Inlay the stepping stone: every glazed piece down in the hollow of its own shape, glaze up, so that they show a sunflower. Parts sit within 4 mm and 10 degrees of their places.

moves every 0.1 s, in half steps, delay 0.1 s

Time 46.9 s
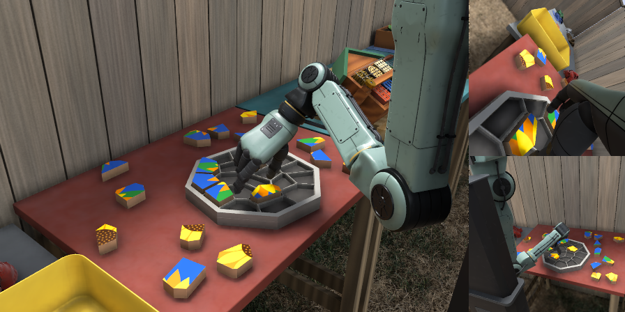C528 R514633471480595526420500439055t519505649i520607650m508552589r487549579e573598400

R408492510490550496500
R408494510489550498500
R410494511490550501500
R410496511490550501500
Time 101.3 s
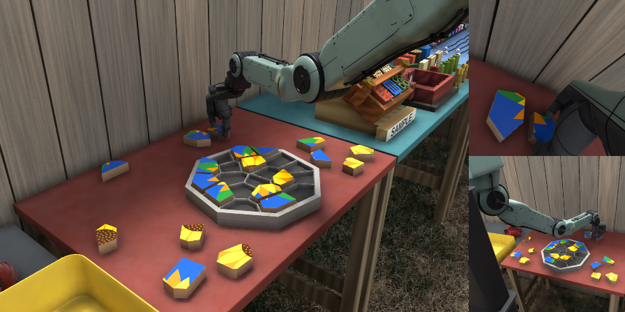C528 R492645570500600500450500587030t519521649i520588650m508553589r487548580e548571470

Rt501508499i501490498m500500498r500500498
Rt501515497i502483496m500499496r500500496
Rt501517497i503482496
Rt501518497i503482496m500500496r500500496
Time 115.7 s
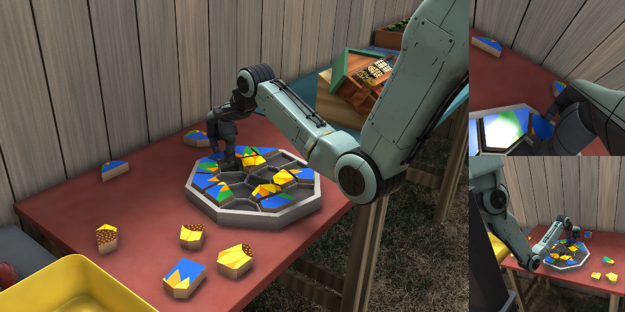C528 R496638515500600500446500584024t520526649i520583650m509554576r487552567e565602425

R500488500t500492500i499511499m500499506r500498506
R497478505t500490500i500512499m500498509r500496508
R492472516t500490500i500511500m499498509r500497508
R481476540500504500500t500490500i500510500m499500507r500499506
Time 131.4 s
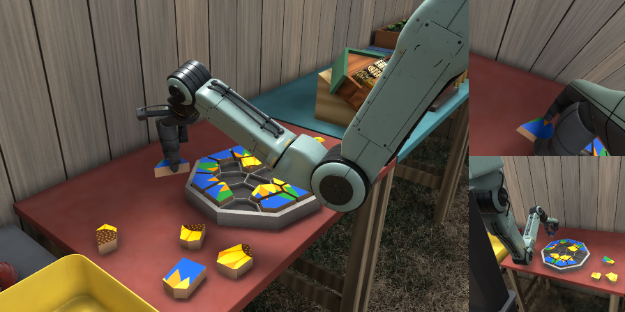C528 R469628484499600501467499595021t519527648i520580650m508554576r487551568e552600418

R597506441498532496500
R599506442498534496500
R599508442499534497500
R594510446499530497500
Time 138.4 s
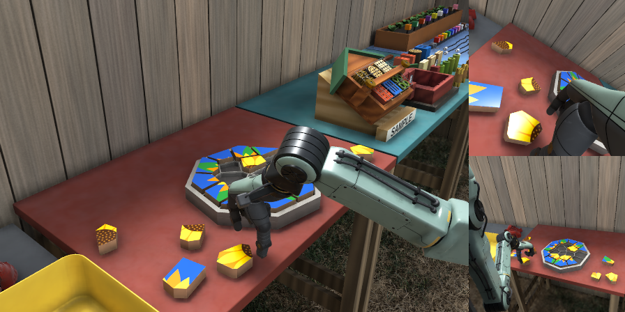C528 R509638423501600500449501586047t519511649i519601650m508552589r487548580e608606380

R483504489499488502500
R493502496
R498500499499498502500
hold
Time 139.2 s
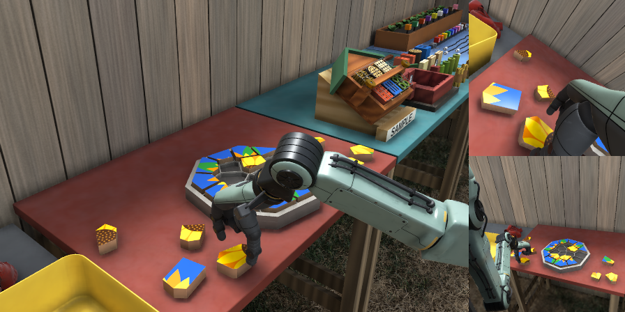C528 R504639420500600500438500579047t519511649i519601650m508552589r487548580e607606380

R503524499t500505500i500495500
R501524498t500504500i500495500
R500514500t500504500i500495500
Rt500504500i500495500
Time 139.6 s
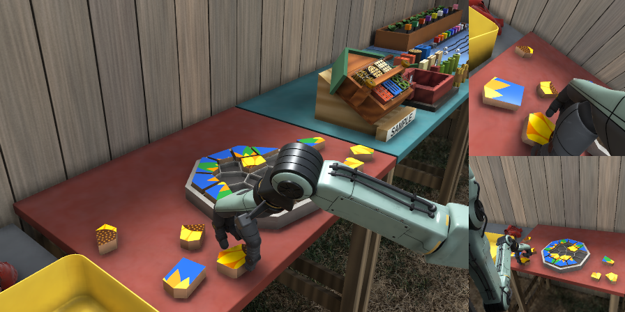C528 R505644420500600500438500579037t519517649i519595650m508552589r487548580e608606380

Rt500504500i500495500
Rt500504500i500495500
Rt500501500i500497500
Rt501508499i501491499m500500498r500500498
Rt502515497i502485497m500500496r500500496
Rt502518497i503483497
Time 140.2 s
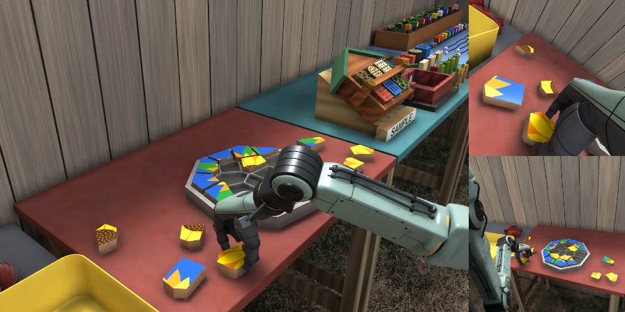C528 R505644420500600500438500579031t519521649i519589650m508552589r487548579e609606380

R500500500t501519497i502481496m500500496r500500496
Rt501519497m500500496r500500497
Rm500500496r500500497
Rm500500496r500501497
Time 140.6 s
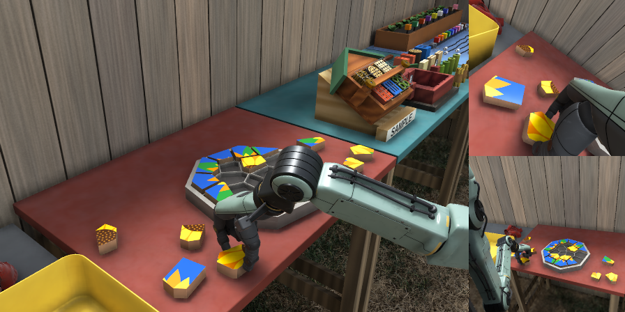C528 R505645420500600500438500579029t519522649i519588650m508552583r487549574e609606380

R500494500
R500484500m500500496r500501497
R501460506500502500500
R499440516500504500500m500501497r500501497
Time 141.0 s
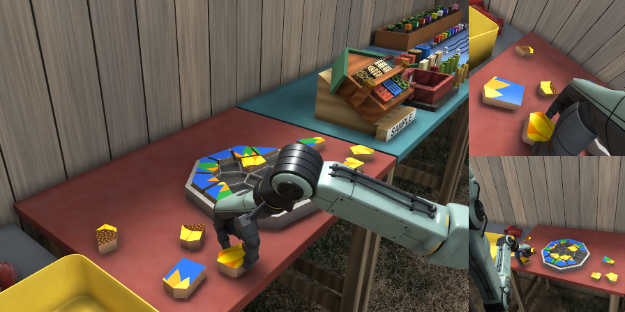C528 R505643420500600500438500579029t519522649i519588650m508552579r487550571e608606380

R497436541500508500500
R497446567500512500500
R495464589500516500500m500501500r500501499
R494480606500518500500
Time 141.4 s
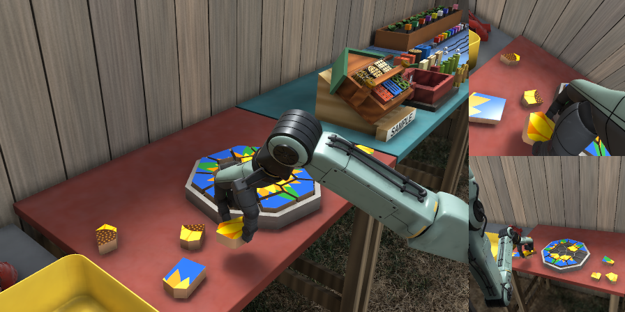C528 R504631429499600500443500582030t519522649i519588650m508553576r487551568e602606382

R496490611500520500500
R496494611501520498500
R495498613503520499500
R495502613502520501500
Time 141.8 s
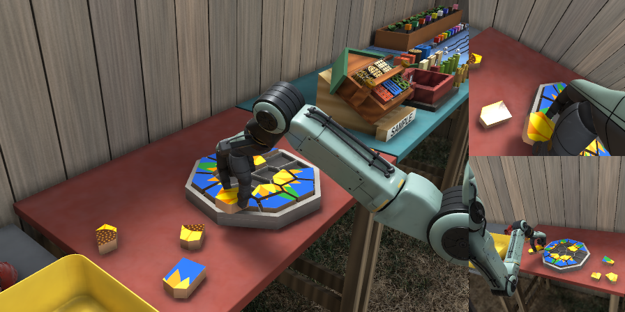C528 R504628453500600499456501590030t519522649i519588650m508554576r487551567e590604390

R496506611502522501500
R495506608503520499500
R495506597503518499500
R496506581502514501500
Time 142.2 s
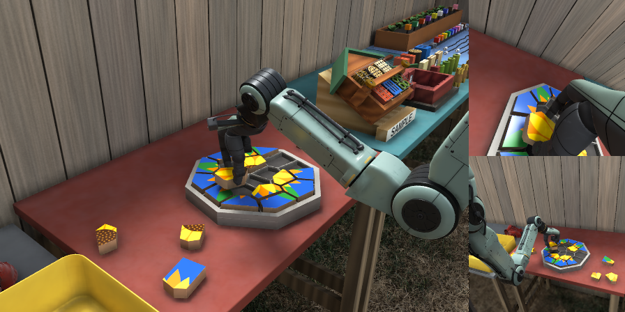C528 R503629477500600499470501595030t519522649i519588650m508554576r487551567e581600401

R498504551502510501500
R498502525
R497500508
hold
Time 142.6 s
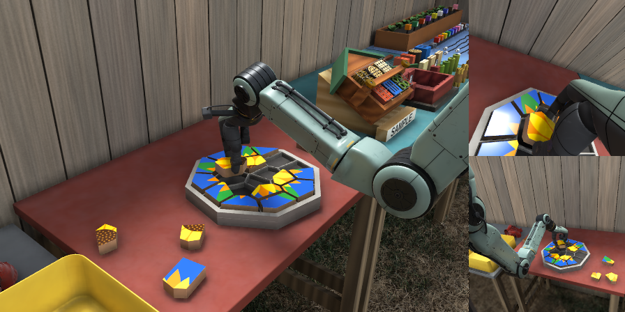C528 R502630490500600499477501597030t519522649i519588650m508554576r487551567e576597408

hold
hold
R500504500
R502512501
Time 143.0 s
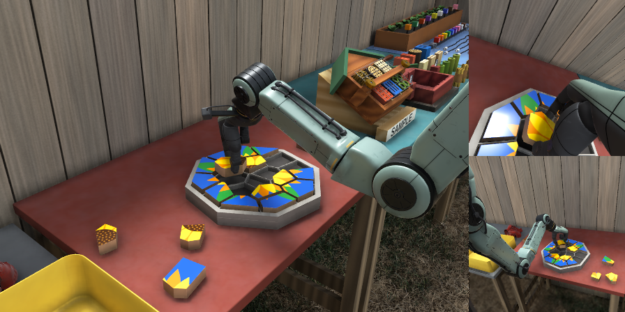C528 R502630490500600500477500597030t519522649i519588650m508554576r487551567e576597408

R503518499
R501518498
R500516500
R500516500
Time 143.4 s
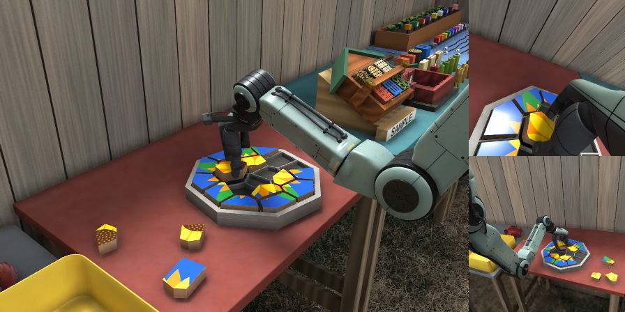C528 R502634490500600499477500597030t519522649i519588650m508554576r487551567e577597407

R500514500
R500512500
R500508500
R500504500
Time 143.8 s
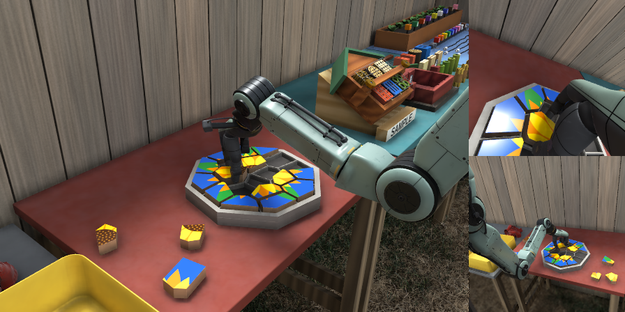C528 R502637490500600500477500597030t519522649i519588650m508554576r487551567e578597407

R500502500t500519496i503481496
hold
hold
hold
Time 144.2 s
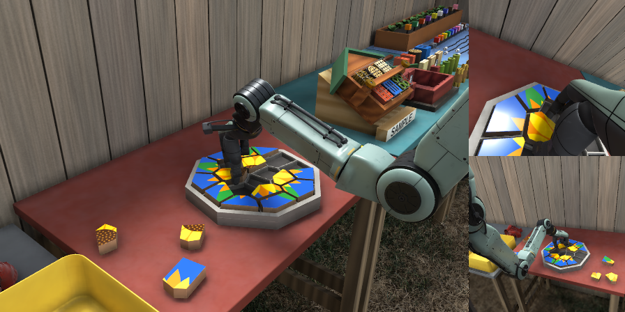C528 R502638490500600500477500597030t518522648i519588650m508554576r487551567e578597407

R500500500500498500500t500509499i501490499
Rt501500500i499500500
R501500498t500499500i500501500
hold
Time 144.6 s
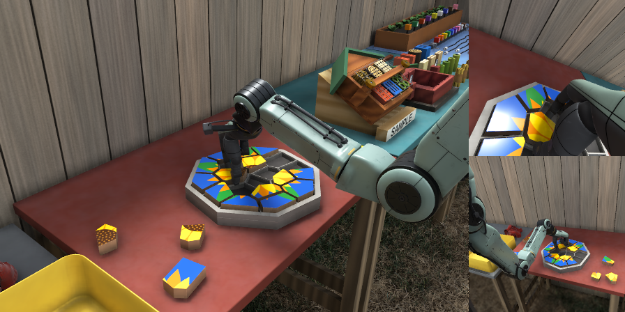C528 R502639490500600500476500597031t518522649i519589650m508554576r487551567e578597407

Rt500499500i501500500
Ri500501500
R500494500t500495500i500505500m500500501r500500501
R498488499502500501500t501494500i500508500m500499506r500498506
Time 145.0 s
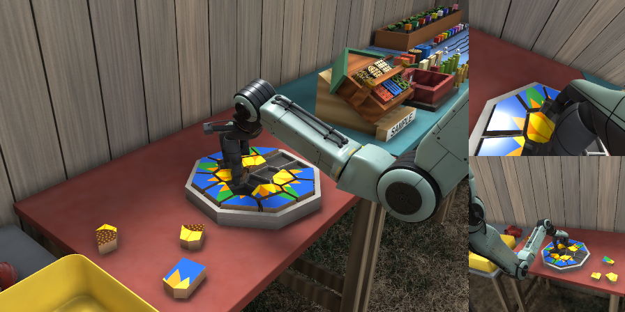C528 R502638490500600500476500597034t518520649i520591650m508554576r487551567e578597407

R495480497502498501500t501496500i500505500m500498509r500499506
R488474490500492500500m500498509r500499506
R470478476500478500500m500500507r500499506
R452488460501464498500r500499505
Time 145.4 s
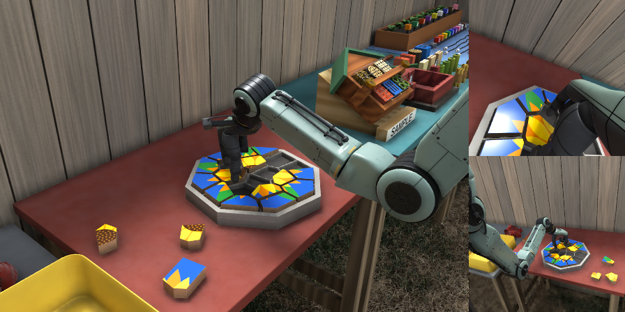C528 R501634489499600500474499597041t519515649i519597650m508552585r487550574e577597407

R436492447501454498500m500500503r500499504
R426492441500450500500
R426492438499446502500
R426494438499446502500
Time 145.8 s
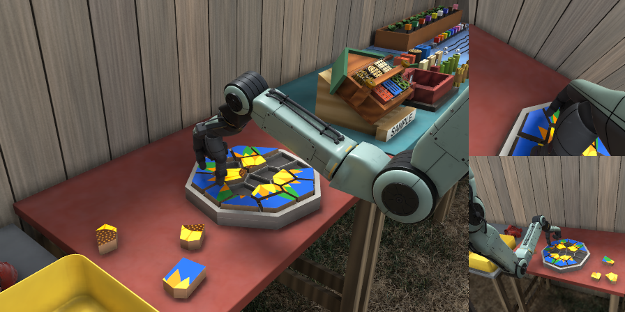C528 R488632478500600501444499583041t519515649i519597650m508552589r487549579e575597405

R426496438499446502500
R424498437499446502500
R424504437497444501500
R424512437497444501500
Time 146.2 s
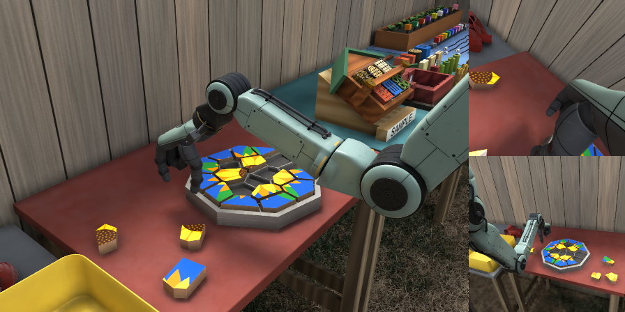C528 R471631465500600501415499553041t519515649i519597650m508552590r487548579e569594406

R424518437499446502500
R426522438499446502500
R426524441499448502500
R428522442499450502500
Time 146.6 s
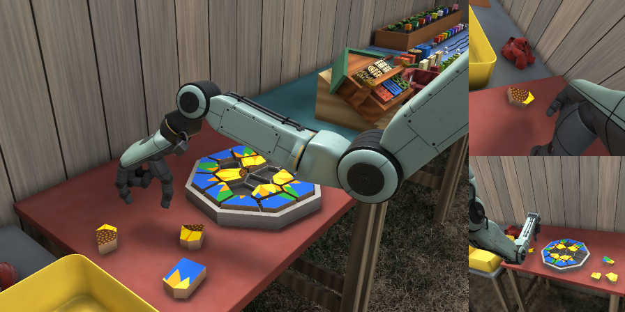C528 R454635451500600501401500514041t519515649i519597650m508552590r487548579e559588409

R433516445499452502500
R444508455499458502500
R463504469499472502500
R482500484499486502500
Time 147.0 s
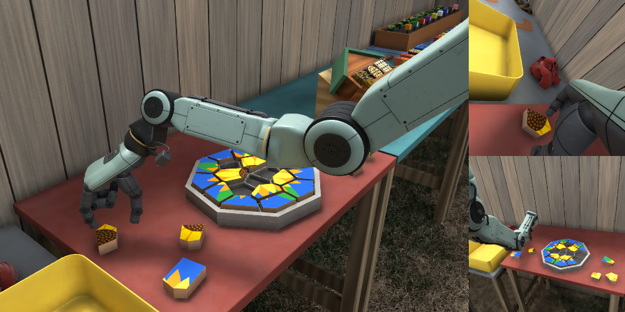C528 R439639439500600501403500478041t519515649i519597650m508552590r487548579e545576412

R494500494
hold
R500500500
hold
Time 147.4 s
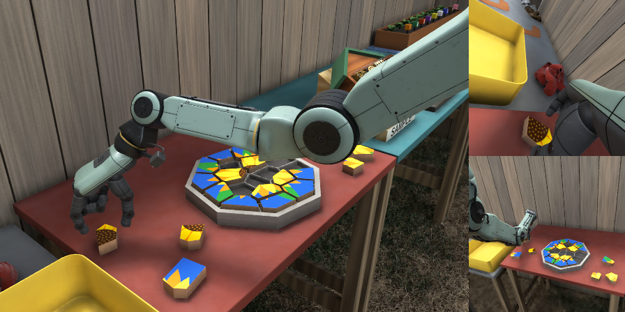C528 R437639437499600500404500471041t519515649i519597650m508552590r487548579e542573413

R500502500t500501500i500499500
R500510500t500505500i500495500
R500520500
R500526500t500505500i500495500
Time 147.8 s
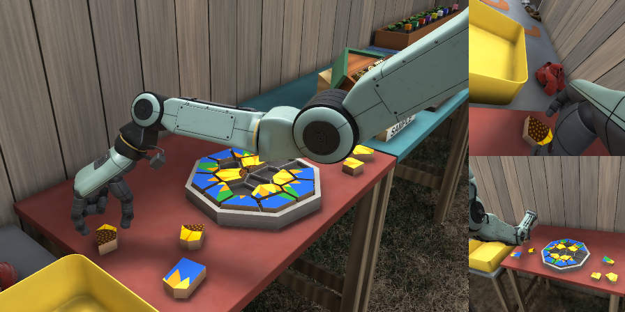C528 R437640437500600500404500472037t519517649i519595650m508552590r487548579e542573413

R500526500t500504500i500494500
R500516500t500504500i500494500
Rt500503500i500494500
Rt500504500i500494500
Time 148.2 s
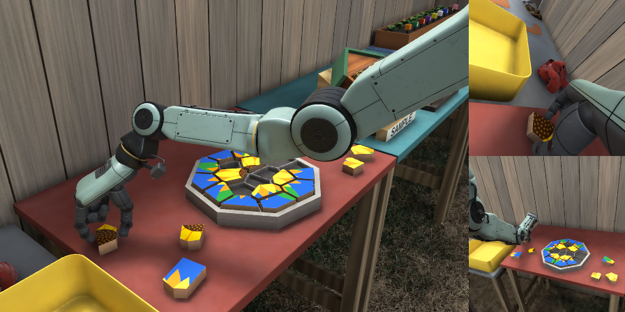C528 R437645437500600500404500472028t519522649i519588650m508552590r487548579e541572413

Rt500504500i500494500
Rt500504500i501494500
Rt500504500i500499500
Rt500503499i500496499
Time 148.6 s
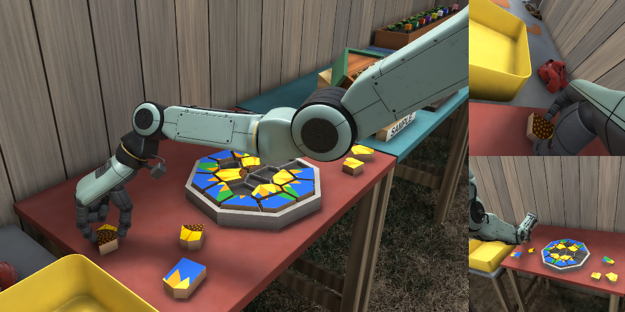C528 R437645437499600500404499472022t519526649i520582651m508552590r487548579e541572413

Rt501509498i502489497m500500497r500500498
Rt502515497i503482496m500499496r500500496
Rt502518496i503482495
Ri502482495m500500496r500500496
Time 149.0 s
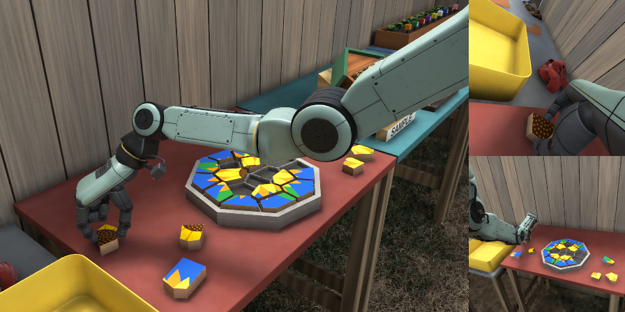C528 R437645437499600500404499472020t520527648i521580650m508552586r487549577e541572413

Rt501519496m500500496r500500497
Rm500500496r500500497
Rm500500496r500501497
R500494500
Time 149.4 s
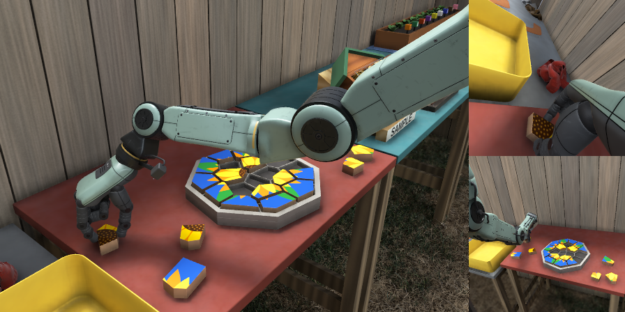C528 R437645437499600500404499472020t519527648i520580650m508551582r487549573e541572413

R499486502m500500496r500501497
R502470501
R503458502498502499500t502519496m500501498r500501497
R510462506498510499500
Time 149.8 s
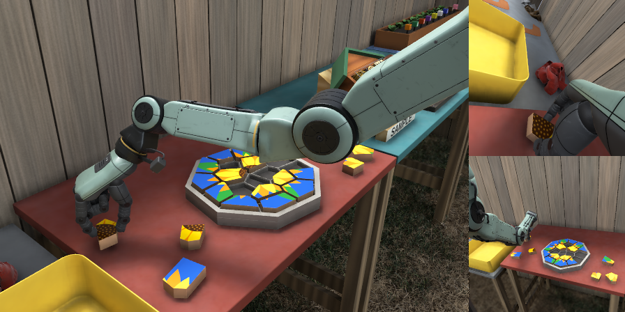C528 R437640437499600500404499472020t519527648i520580650m508552577r487550569e541573413

R521474511500518500500m500502499r500502498
R536488521501530498500
R550492530501544498500
R557494534500550500500
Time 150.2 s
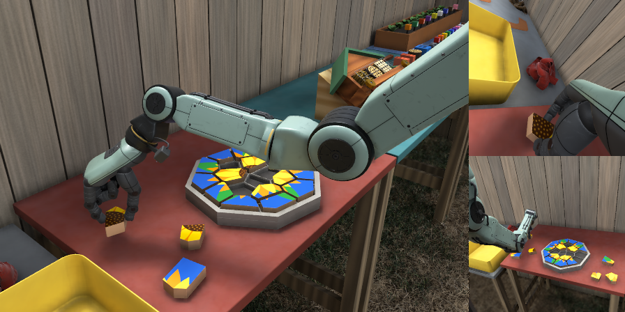C528 R443635441500600500400500490021t519527648i520580650m508554576r487552567e548580411

R558494535500552500500
R560490536500554500500
R558488535500554500500
R558482535501554498500
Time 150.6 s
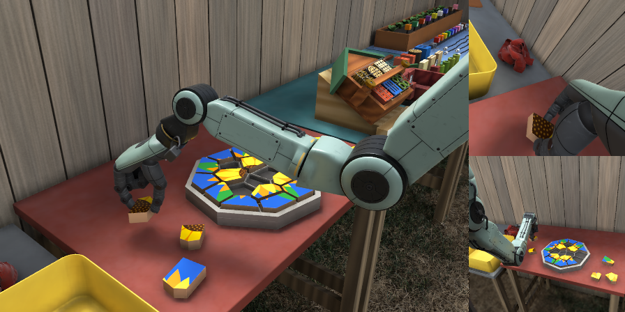C528 R456633449499600500405499531021t519527648i520580650m508554576r487552567e561590405

R558478535501554498500
R558478535501554498500
R560482536499554497500
R560488536499552497500
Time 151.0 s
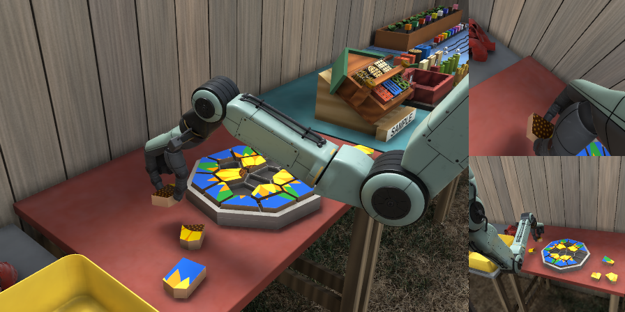C528 R470629456499600500426499567021t519527648i520580650m508554576r487552567e568595401

R557496537501552498500
R557500537501554498500
R560502536499554497500
R560502536499554497500
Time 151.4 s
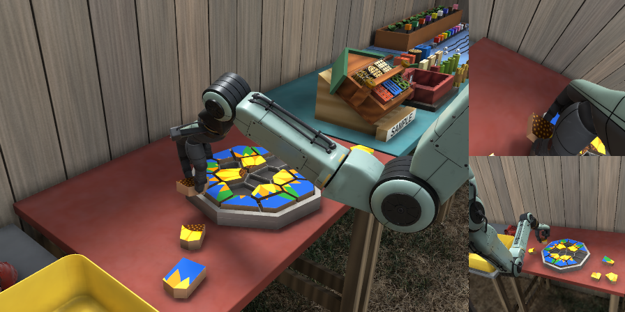C528 R483628464499600500458500591021t519527648i520580650m508554576r487552567e572597400

R558502535501554498500
R557502537501554498500
R559504538499554497500
R559504538499554497500
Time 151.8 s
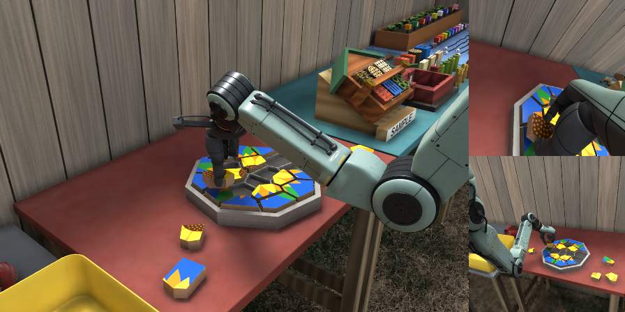C528 R496628472498600500499500600021t519527648i520580650m508554576r487552567e573597400

R557504537499554497500
R558506535499554497500
R558506535499552497500
R552504533499548497500
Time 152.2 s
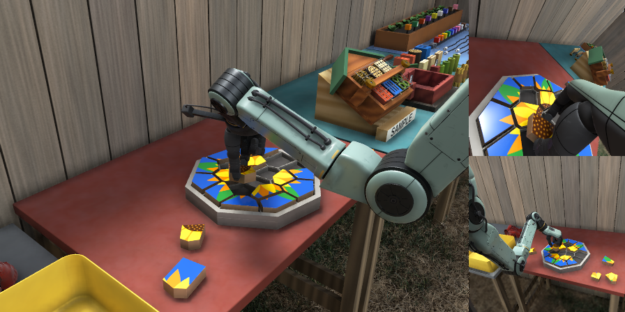C528 R510630480499600500539501592021t519527648i520580650m508554576r487552567e571596404

R544504528499540497500
R529504518499526497500
R515500510501514498500
hold
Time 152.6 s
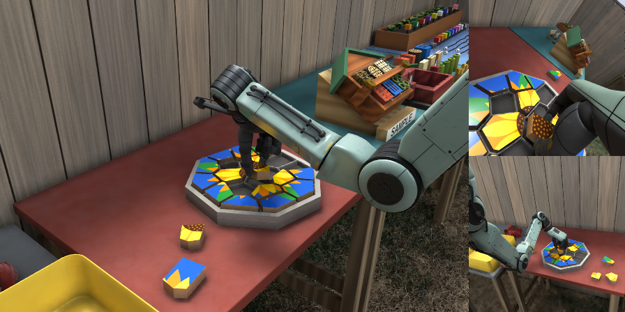C528 R518630485500600500562500579021t519527648i520580650m508554576r487552567e570594409

hold
R501498498498500499500
hold
R500500500t503519496m500500499
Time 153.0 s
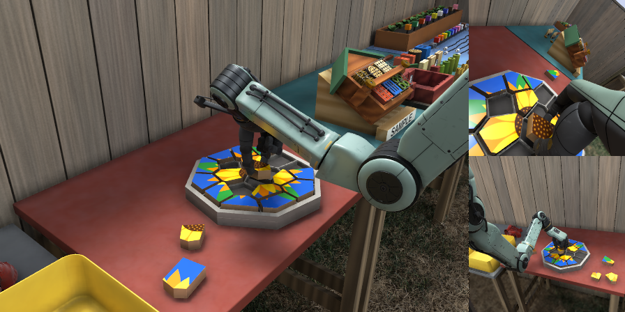C528 R518630485500600500563500578021t519527648i520580650m508554576r487552567e570594409

hold
R502506501500502500500
R502512504500504500500
R502518504500504500500
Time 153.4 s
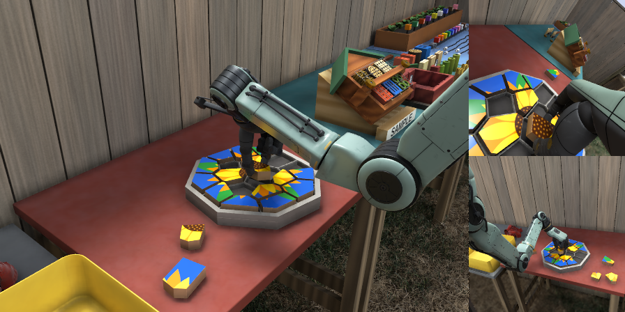C528 R519631486500600500563500577021t520527649i520580650m508554575r487552567e569594409

R502520501
R501518498
R500514500
R500514500
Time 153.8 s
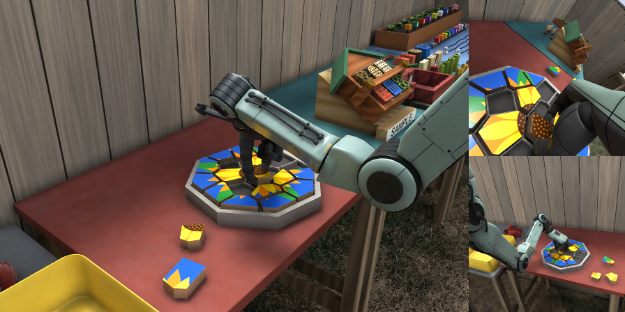C528 R519635486500600500564500576021t520527649i520580650m508554575r487552567e570594409

R500514500
R500510500
R500506500
hold
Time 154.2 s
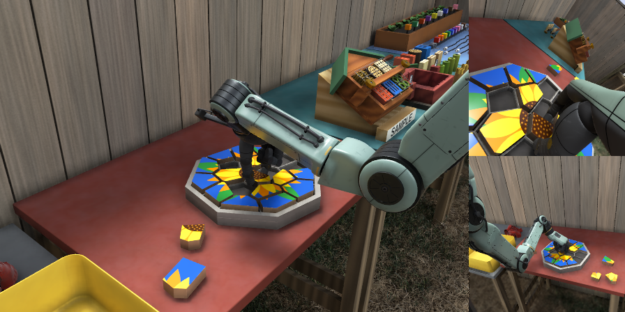C528 R519638486500600500565500576021t520527649i520580650m508554575r487552567e570594409

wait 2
R500500500t501510498i501491498
R500502500t500501500i500499500
Rt500499500i500501500
hold
